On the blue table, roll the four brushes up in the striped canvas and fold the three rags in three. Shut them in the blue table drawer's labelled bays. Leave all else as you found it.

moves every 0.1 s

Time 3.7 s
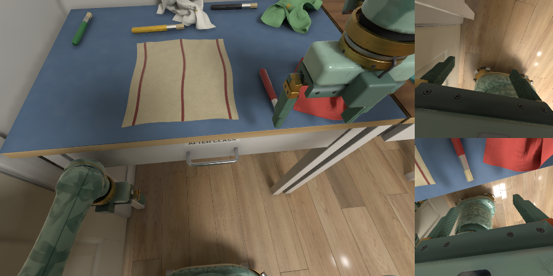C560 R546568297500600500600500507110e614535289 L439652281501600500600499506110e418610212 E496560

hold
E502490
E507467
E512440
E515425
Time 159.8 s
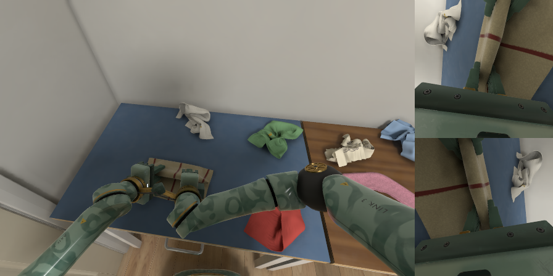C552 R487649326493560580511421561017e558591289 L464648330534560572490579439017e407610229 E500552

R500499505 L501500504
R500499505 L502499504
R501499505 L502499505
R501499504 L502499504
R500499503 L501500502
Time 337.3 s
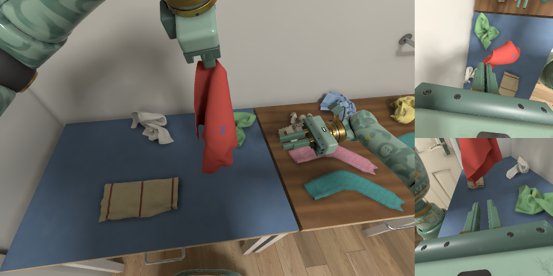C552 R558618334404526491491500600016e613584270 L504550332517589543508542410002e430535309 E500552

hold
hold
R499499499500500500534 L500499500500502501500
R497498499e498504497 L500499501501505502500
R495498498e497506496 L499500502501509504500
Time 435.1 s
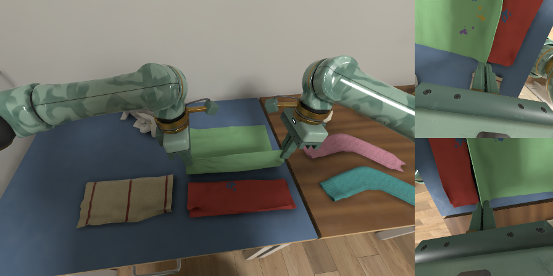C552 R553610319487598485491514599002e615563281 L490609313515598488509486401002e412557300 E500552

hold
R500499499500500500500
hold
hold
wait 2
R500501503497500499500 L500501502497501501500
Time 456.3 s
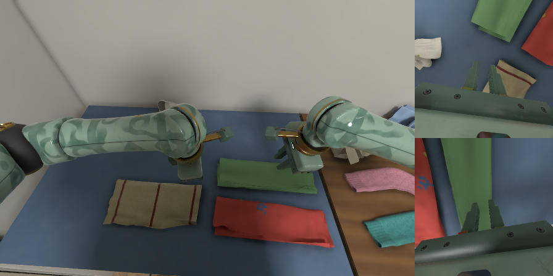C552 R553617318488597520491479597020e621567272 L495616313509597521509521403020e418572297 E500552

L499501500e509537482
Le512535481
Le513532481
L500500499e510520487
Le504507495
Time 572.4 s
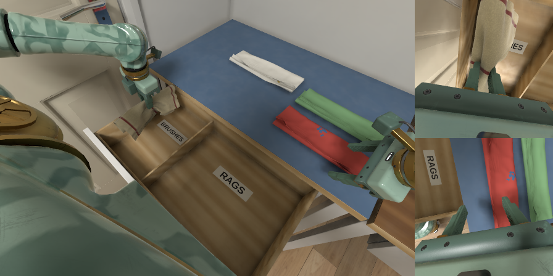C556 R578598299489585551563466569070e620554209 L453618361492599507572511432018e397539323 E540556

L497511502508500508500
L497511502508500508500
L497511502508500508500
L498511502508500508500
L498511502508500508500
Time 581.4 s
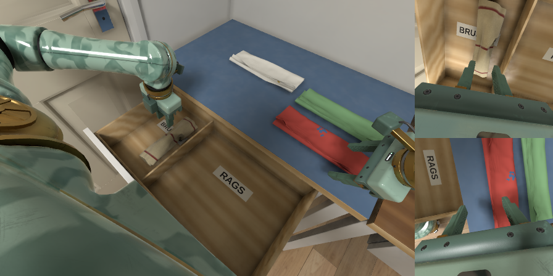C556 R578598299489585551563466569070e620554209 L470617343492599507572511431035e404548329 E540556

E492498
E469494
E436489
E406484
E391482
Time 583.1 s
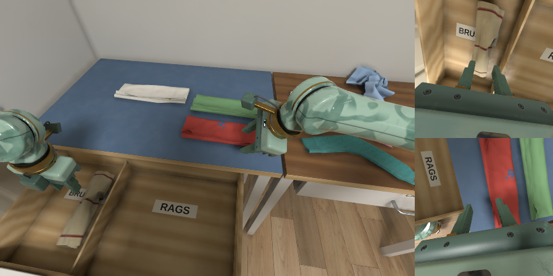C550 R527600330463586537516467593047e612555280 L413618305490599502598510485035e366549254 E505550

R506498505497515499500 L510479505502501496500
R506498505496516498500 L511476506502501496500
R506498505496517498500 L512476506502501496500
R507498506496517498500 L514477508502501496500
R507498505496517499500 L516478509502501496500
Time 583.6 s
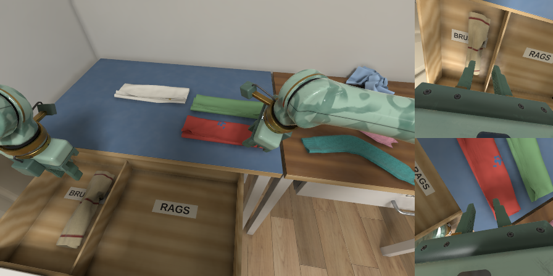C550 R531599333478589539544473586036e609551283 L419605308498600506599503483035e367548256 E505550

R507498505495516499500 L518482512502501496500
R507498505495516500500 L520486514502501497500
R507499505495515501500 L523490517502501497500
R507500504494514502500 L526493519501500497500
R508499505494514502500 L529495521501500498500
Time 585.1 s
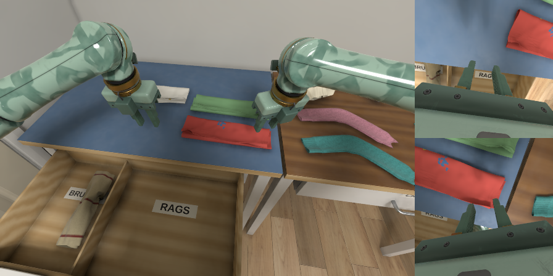C550 R543600342492598519596502528036e604544288 L465595342512599511598491481035e400560297 E505550

R507504505496516505500 L527508521499500497500
R507504505496515505500 L526509521499500497500
R507505505496516505500 L526509521499501497500
R507505505496516506500 L526509520498501497500
R507505505496515506500 L525509519498500497500
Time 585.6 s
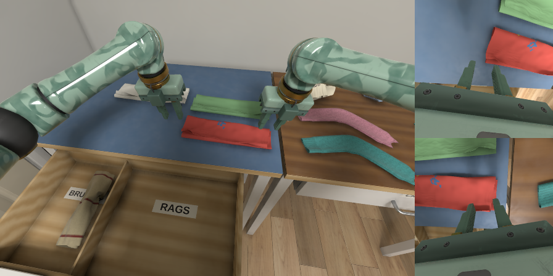C550 R546602344488598514599512501036e605545287 L478600352516598507597486481035e416563304 E505550

R506503504497512504500 L520507516499500497500
R503502502497509503500 L514505511
R501501501 L506503506
L501501502
hold
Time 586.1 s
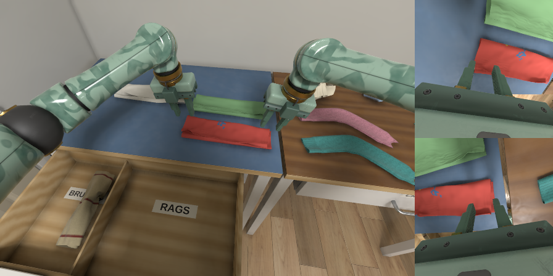C550 R548604346484598511597517484036e605546287 L486603358519598506597483481035e425563306 E505550

hold
R500503499500501500497 L500503500499500500500
R501508499499501499497 L500508500498500501500
R501513500497500499500 L501514501497500501500
R501517500496500499500 L500518501497500502500
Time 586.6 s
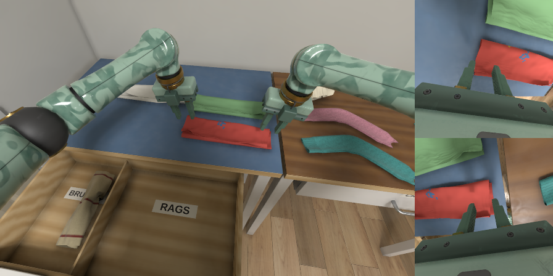C550 R549607346485598509597516483033e604547287 L486606359518598503597483481035e426564306 E505550

R501519499496500499500 L500520501497500502500
R501518499497500499500 L501519501497500502500
R500514500497500499500 L500515501497500502500
R500511499 L500510500
R500505499499500500500 L500505500
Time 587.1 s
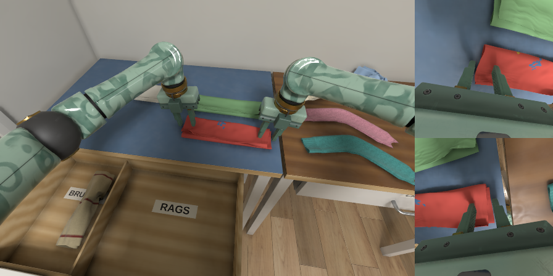C550 R549617346487599503597514482033e601551288 L486616360514599498597486482035e431567306 E505550

hold
L500499499
hold
hold
R500500500 L500501500
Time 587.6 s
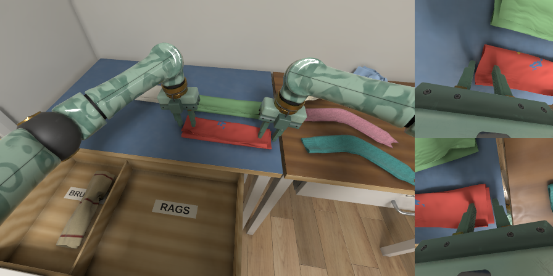C550 R549617346486599503597514482033e601551289 L486616360514599498597486482035e431567306 E505550

R500502500 L500502500
L501502499
R499502499 L501502499
R499502499 L500502499
R500502499 L500502499
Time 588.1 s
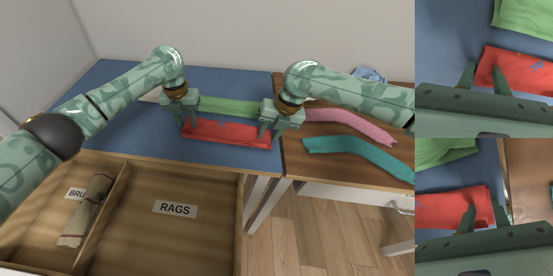C550 R549618346487599503597514482033e600552289 L487617360514599498597486482035e431568306 E505550

R500503499
L500503499499500500500
hold
hold
R500503499500500500496 L500503499500500500496
R500502499 L500502499
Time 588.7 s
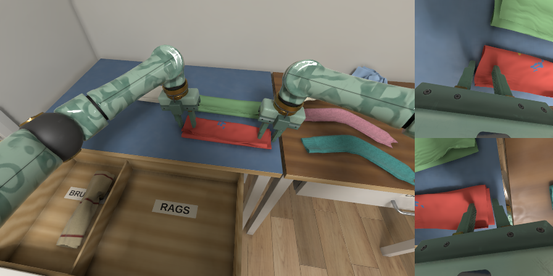C550 R549618346487599503598513482030e600552289 L486617360514599498597486482031e432568306 E505550

R498502500500501501496 L501502499499500500496
hold
R499501500500500501496 L500501499500500499496
L500502499500500499500
R499501500500500501496 L500502500500500500496
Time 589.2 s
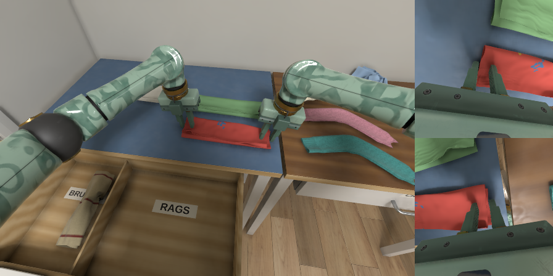C550 R549618346487599503597513482022e600552289 L487617360514599498597486482022e431568306 E505550

R499502500
R500502500500500500496 L500502500499500500496
hold
R500502500500500500496 L500502500500500500496
hold
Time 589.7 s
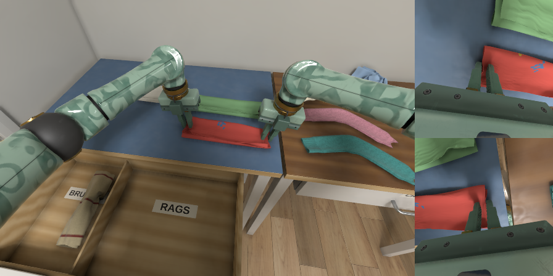C550 R549618346487599503597514482012e600552289 L487617360514599497597486482012e432568306 E505550

R500502499500500500497 L500502500500500500497
hold
R500502500500500500497 L500502499500500500497
hold
R501504499499500500497
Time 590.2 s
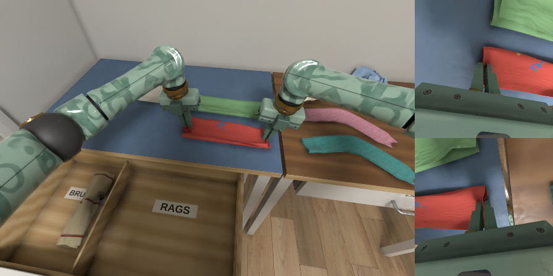C550 R549617347486599503597514482004e600552289 L487617360514599498597485482006e432568306 E505550

R501503499
hold
R501503499500500499500 L499502500
hold
R502502499500500499505
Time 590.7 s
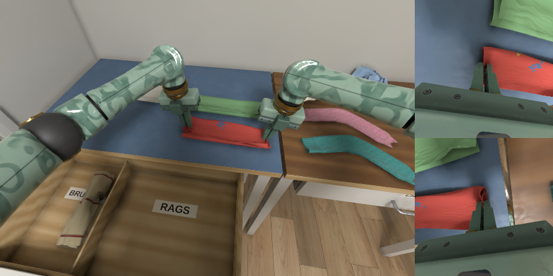C550 R549617346486599504597514482002e600552289 L487617360515599498597485482005e432567306 E505550

R502502499499500500500
R501503499
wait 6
R501502499
hold
hold
R501501499 L499501499
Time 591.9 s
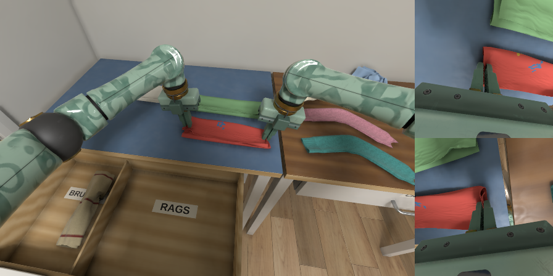C550 R549617346486599503597515482003e600552289 L487617360514599498597485482005e432567306 E505550

R501499499 L499500499
R501497499 L500497500
R501494499 L500494500500500501505
R501492499500500499500 L499493500
R501492499 L499492500500499501505
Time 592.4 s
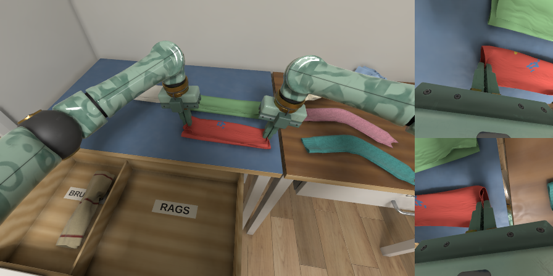C550 R549615346486599503597514482003e601551289 L487614359514599497597486482003e432566306 E505550

R500492500 L498492500
R501492500499499499500 L499492500
R501494499 L499493500
R501496499 L499495500
L498497500
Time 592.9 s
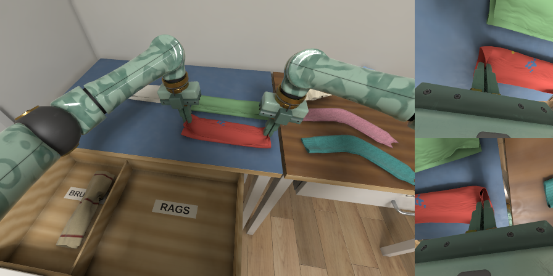C550 R548612346487599502598513482003e600549289 L487611359514599497598486483003e432565306 E505550

hold
R501499500
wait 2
R500503500 L499503500
R498507500501500500500 L499508500
R498510500 L499510500500501500500
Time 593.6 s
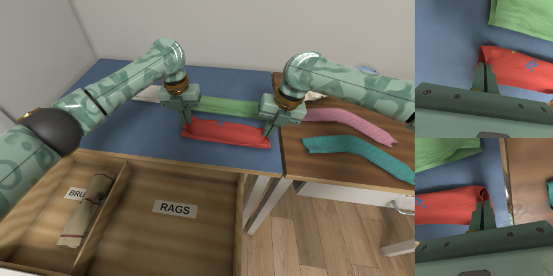C550 R548614346487599502598513482003e600550289 L487613359513599497598486483003e432565306 E505550

R498509500 L499509500
L500505500
R499501499
R500500499500500501500
hold
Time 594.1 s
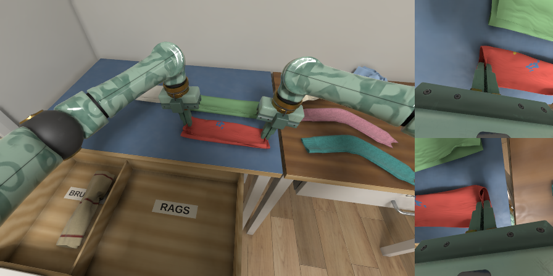C550 R548616346486599503597514482003e599551289 L487615360514599497597486482003e432566306 E505550

hold
L499500499500500500527
hold
hold
hold
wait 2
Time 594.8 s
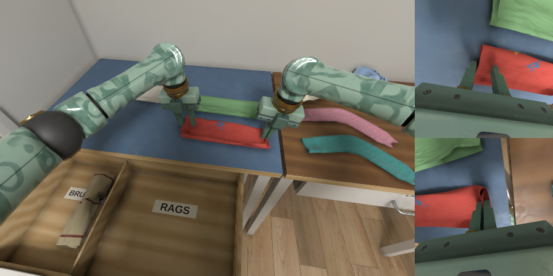C550 R548616346486599502597514482003e600552289 L487616359514599497597486482030e432567306 E505550

L501496500501500502500
L501493500501500503500
L502491499501499504500
L503490498501499505500
L506491498502500506500
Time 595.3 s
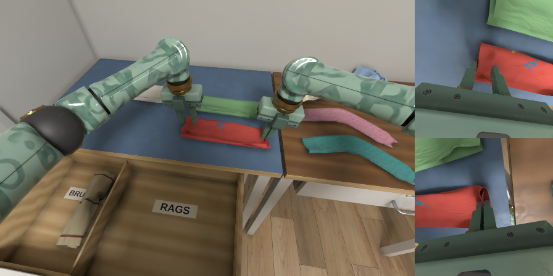C550 R548616346486599502597514482003e600552289 L488612359508600499598492483030e434564307 E505550

L509494498501500506500
L509497497501500505500
L506498498501500504500
L503499498
hold
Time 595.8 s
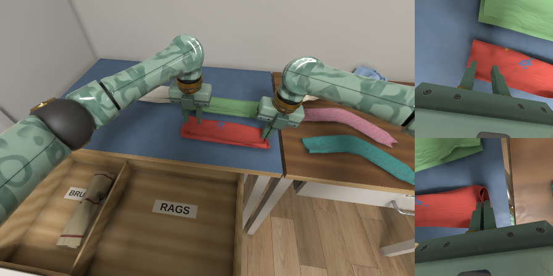C550 R548616346486599502597514482003e600552289 L491611359500600501598500482030e439562308 E505550

hold
L500500500
hold
hold
L499504499
L499509498499500500500
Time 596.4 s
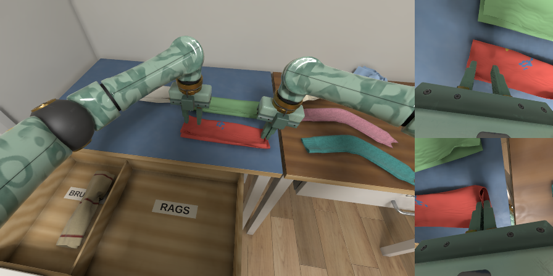C550 R548616346486599503597514482003e600552289 L491612358500600500598500482030e439562308 E505550

L499512498
L499511499
L499507499
hold
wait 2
L500500499
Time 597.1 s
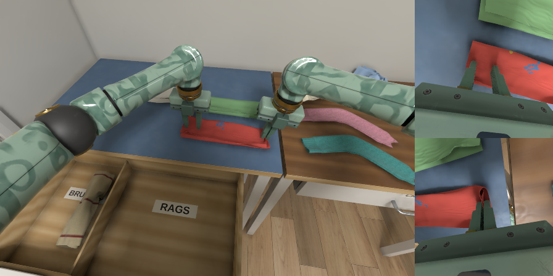C550 R548616346486599503597514482003e600552289 L491616358500600500598500482030e439564307 E505550

L500502499
L500503500
L500503500
L500504499
hold
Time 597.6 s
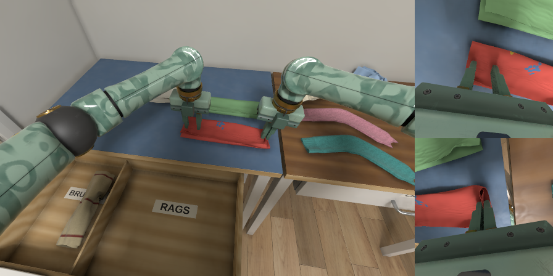C550 R548616346486599503597514482003e600552289 L491617358500600500598500482030e439565307 E505550

hold
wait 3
L500503499499500499497
hold
L500503500500500500497
R500499500 L500504499500500500497
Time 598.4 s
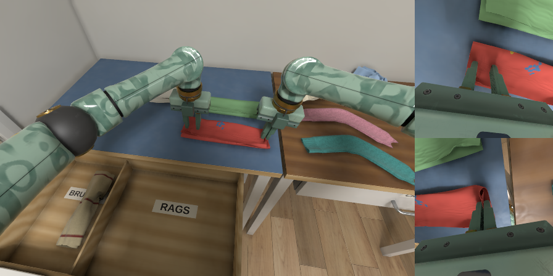C550 R548616346486599503597514482003e600552289 L491617358499600500598501482026e439565307 E505550

L501503499499500499497
L501503499499500499497
L501504499500500499497
L501503499500500500497
L500503499499500500497
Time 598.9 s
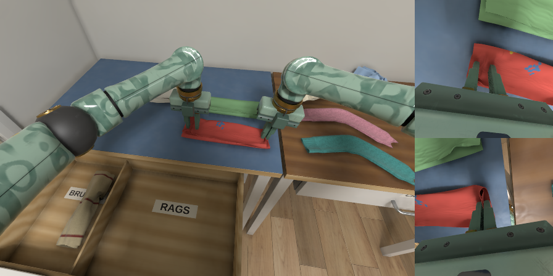C550 R548616346486599503597514482003e600552289 L491617359499600500598501482019e439565307 E505550

L500503499499500499497
L500504499500500499497
L501504499500500499497
L501503499500500500497
L501503499499500500497
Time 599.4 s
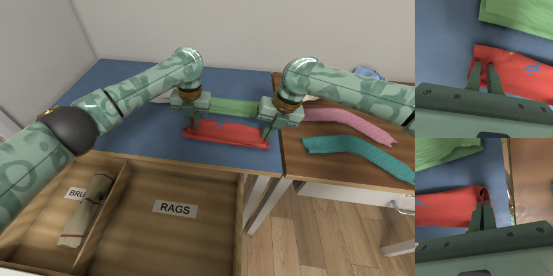C550 R548616346486599503597514482003e600552289 L491617359500600500598500482014e439565307 E505550

L500504499499500500497
L500504499500500499497
hold
L500503499500500500497
hold
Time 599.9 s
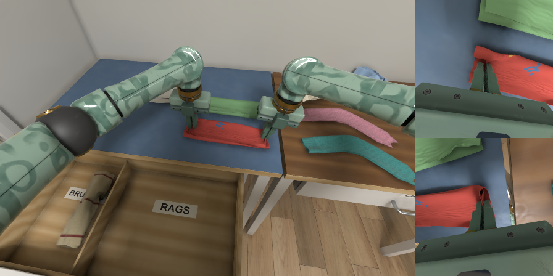C550 R548616346486599503597514482003e600552289 L491617359500600500598500482005e439565307 E505550

L501504499499500500497
hold
hold
L501503499
L502503498500500499500
hold
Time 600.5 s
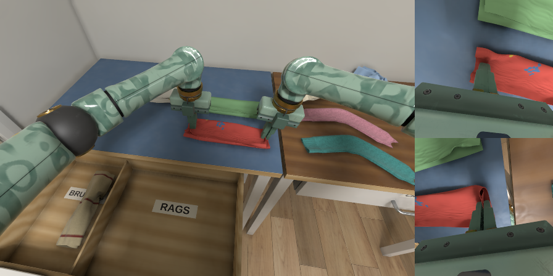C550 R548616346486599503597514482003e600552289 L491617358499600500598500482000e440565307 E505550

L502503499
L503504499
hold
L503503498
hold
